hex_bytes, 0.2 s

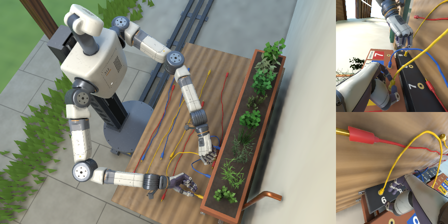R -19 1351 201, 86 14 -50, 29 66 70, 26, tips 15 26 124, 24 67 125, 7 68 125, -10 40 66, -22 39 59. L 92 1291 342, 61 67 -42, 39 21 90, 7, tips 21 -31 107, 18 -61 107, 6 -45 62, -10 -43 56, -22 -41 51. Base. Camera 1422, -9 90 42, 99 10 0

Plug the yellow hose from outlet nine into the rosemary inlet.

800800800800800800B968008008008008008008008008008008008008008008007FE7FC7DC800800800CF97D883A80D7F27A47FF80080A84780180F82B80881A83F800800800
